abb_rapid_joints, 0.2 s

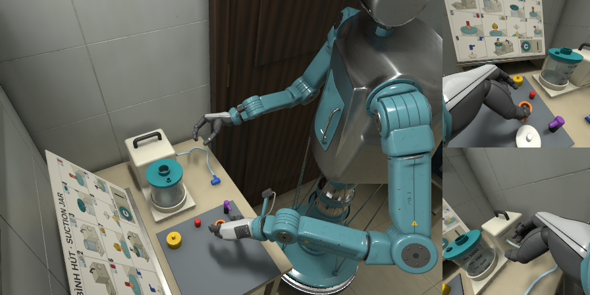R joints 20 10 -40 99 -18 -45 108, 542 -3 920, 47 73 -50, 84 -54 0, 30, tips 15 24 124, 21 70 125, 4 70 126. L joints -14 39 0 113 34 -33 61, 444 303 869, 36 -61 -71, -86 -50 -1, 34, tips 15 -13 124, 16 -80 125, 6 -44 74. Torso joints 355. Base. Camera 419 806 1687, 4 -71 -70, -100 -7 1
T_ROB_R: MoveAbsJ [19.6,10.0,-40.3,98.8,-17.7,-44.6,108.3], vmax, fine, tool0;
T_ROB_R: g_MoveTo 30.2;
T_ROB_R: Set_thumb [15.2,24.4,124.5];
T_ROB_R: Set_index [21.1,69.6,125.4];
T_ROB_R: Set_middle [4.2,69.5,125.6];
T_ROB_L: MoveAbsJ [-13.6,38.6,-0.1,112.6,34.2,-33.2,60.9], vmax, fine, tool0;
T_ROB_L: g_MoveTo 34.2;
T_ROB_L: Set_thumb [15.1,-12.8,124.3];
T_ROB_L: Set_index [15.5,-80.3,125.3];
T_ROB_L: Set_middle [5.9,-43.8,74.0];
Set_torso [355.3];
Set_base [0.0,0.0,0.0];

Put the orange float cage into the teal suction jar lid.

T_ROB_R: MoveAbsJ [19.6,9.9,-40.3,98.7,-17.8,-44.6,108.3], vmax, fine, tool0;
T_ROB_R: g_MoveTo 30.6;
T_ROB_R: Set_thumb [14.7,24.8,124.4];
T_ROB_R: Set_index [21.0,69.7,125.4];
T_ROB_R: Set_middle [4.2,69.7,125.7];
T_ROB_L: MoveAbsJ [-18.8,37.8,1.7,110.3,36.9,-25.0,60.6], vmax, fine, tool0;
T_ROB_L: g_MoveTo 34.4;
T_ROB_L: Set_thumb [15.1,-13.2,124.3];
T_ROB_L: Set_index [15.6,-80.5,125.3];
T_ROB_L: Set_middle [5.9,-43.8,73.9];
Set_base [0.0,0.1,0.0];
